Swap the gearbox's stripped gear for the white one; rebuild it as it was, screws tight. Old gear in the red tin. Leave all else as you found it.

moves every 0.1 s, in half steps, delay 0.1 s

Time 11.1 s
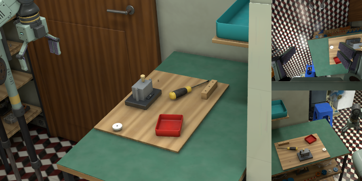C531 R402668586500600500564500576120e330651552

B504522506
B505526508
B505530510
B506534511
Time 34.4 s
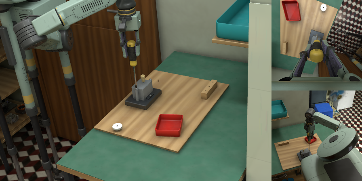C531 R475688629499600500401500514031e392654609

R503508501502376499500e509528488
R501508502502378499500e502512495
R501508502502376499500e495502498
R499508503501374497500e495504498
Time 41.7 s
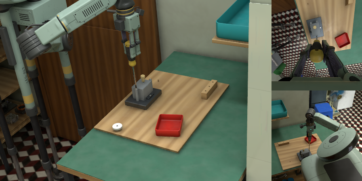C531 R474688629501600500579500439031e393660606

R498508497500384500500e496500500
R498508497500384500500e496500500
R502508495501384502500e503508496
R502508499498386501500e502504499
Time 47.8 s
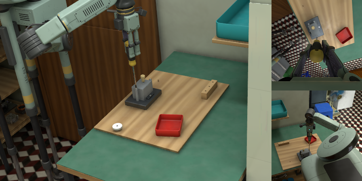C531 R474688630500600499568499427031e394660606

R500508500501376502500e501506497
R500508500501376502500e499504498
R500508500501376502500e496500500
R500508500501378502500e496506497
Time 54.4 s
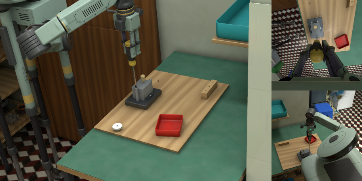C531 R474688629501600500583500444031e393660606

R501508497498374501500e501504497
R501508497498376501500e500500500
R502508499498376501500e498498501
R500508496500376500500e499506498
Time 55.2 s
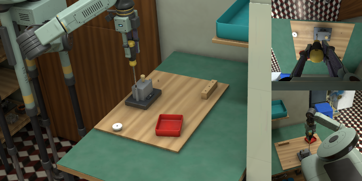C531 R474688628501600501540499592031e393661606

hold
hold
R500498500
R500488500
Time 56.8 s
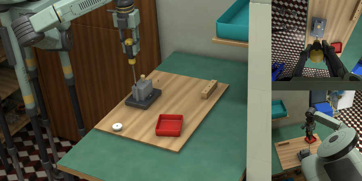C531 R474686629500600500588500453031e389651611

R501498502500622500500e503502498
R503500501500626500500e503504498
R502502499500624500500e502504499
R500500500500626500500e499496503
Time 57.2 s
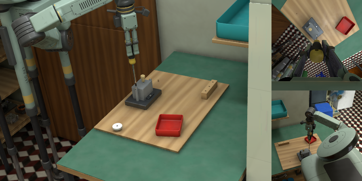C531 R475686629500600500518500402031e390650611

R500498500500622500500e498498501
R500498500500626500500e501504497
R502500499500626500500e501504497
R501500497500626500500e500500500
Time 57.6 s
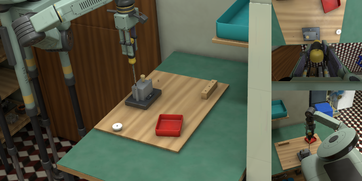C531 R475686629500600500436500423031e390650612

R499500498500626500500e498498501
R500500500500626500500e500500500
R500500500500624500500e503506496
R500500500500616500500e497494504
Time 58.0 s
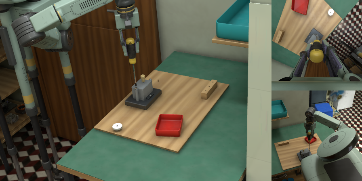C531 R475686629500600500400500503031e390650612

R499500498500576500500
hold
hold
R500500500500500500500
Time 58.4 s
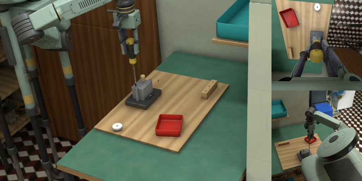C531 R475686628500600500411500546031e389649613

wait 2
R501502502
R502506503
R501508502
R500508500500492500500
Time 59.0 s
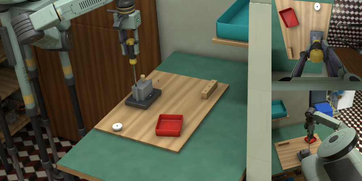C531 R475687629500600500411500546031e389649612

R500508500500452500500e510532481
R501506502500406500500e522554470
R501506502500380500500
R501506502500376500500e516542480
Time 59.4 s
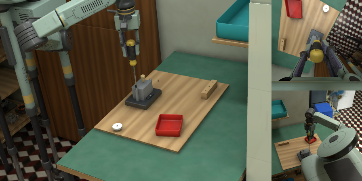C531 R475688629500600500400500504031e391655609

R499506498502374499500e508526489
R497506499502374499500e500512496
R498506501500378500500e496500500
R498506501500378500500e498500501
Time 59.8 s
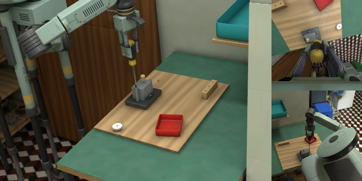C531 R475688629500600500434500425031e394660606

R502506499501374502500e502504499
R502506499501374502500e500500500
R500506500500374500500e497500499
R497506499500376500500e496506497
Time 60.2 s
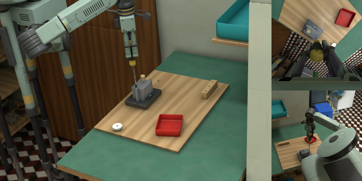C531 R475688629500600500519500402031e394660607

R499506498500378500500e497502499
R499506498500374500500e498498501
R499506498500376500500e499502498
R499506498500374500500e499504498
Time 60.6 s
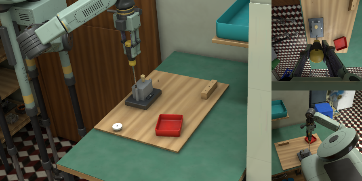C531 R474688629500600500588500453031e393660607

R500506500498378501500e498498501
R502506499498376501500e500500500
R501506497500376500500e502504499
R503506498501374502500e500500500
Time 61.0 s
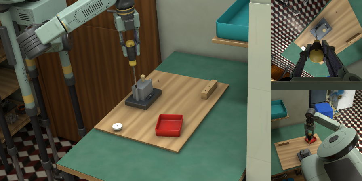C531 R474688629500600500592500538031e393660606

R502506499500376500500e498498501
R502506499500382500500e500500500
R502506499500424500500
R502506499500472500500
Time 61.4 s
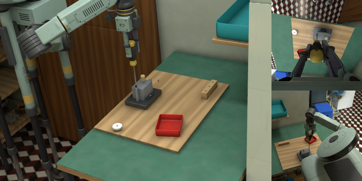C531 R475688629500600500533500594031e394660606

hold
hold
R500498500
R500490500
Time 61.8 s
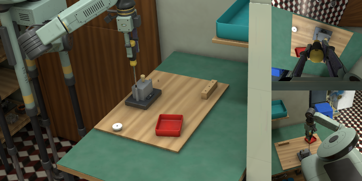C531 R475688629500600500528500596031e394661606

R500488500
R500490500500508500500
R500490500500546500500
R500488500500590500500e477450524
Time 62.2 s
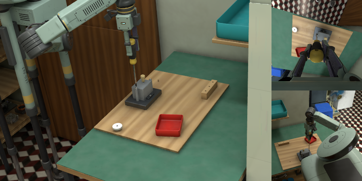C531 R475686629500600500533500595031e394660607

R497486504500612500500e471436534
R496486509499616498500e483458523
R495490516499618498500e497488506
R495494519502616499500e495488507
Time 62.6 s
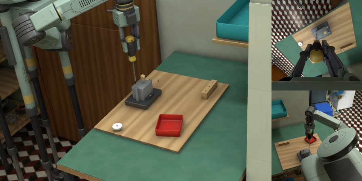C531 R474683630500600500590500543031e390650612

R494498526502618499500e496486509
R496498530500614500500e502494503
R504500532500616500500e513502499
R510500526503616501500e520502498
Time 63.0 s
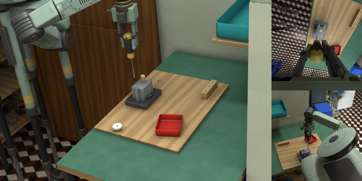C531 R473683635500600500593500462031e389648613

R509500529502618499500e519498501
R513500532500618500500e523504496
R513500532500616500500e526504497
R516500528500618500500e529508495
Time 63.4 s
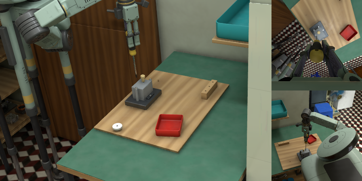C531 R476683642500600500534500406031e394648613

R518500524500618500500e535514492
R521500521500614500500e536514494
R520502516500616500500e523498504
R518502513500618500500e515492506
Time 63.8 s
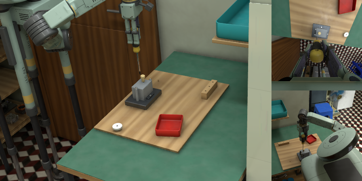C531 R480683646500600500452500412031e401650612

R512502509499618498500e512500500
R506508506499618498500e510512494
R502512499502618499500e503508496
R499510498502618499500e496498500
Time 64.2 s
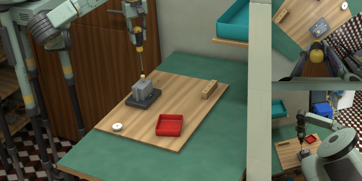C531 R482684648500600500403500477031e403650612

R500508500500616500500e497500499
R500508500500608500500e492488507
R500506500500570500500e491484509
R499502498500528500500
